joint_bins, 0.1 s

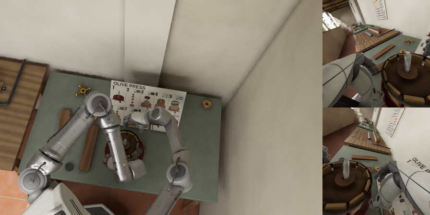R joints 89 18 -101 53 -29 58 116, 600 147 194, -26 -2 -97, -12 99 1, 59, tips 13 13 134, 25 89 135, 6 88 135, -11 43 71. L joints 104 27 -103 131 108 -92 -123, 418 95 194, 23 12 -97, 43 -90 0, 59, tips 13 -13 134, 25 -89 135, 7 -89 136, -11 -43 71. Torso joints 760. Base. Camera 108 -213 1769, 40 18 -90, 62 -78 11

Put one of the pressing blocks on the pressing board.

129 127 128 125 129 130 128 147 128 128 128 128 128 128 128 129 128 128 128 128 129 128 129 129 130 128 129 147 127 130 128 128 126 128 128 127 128 128 128 128 128 128 128 128
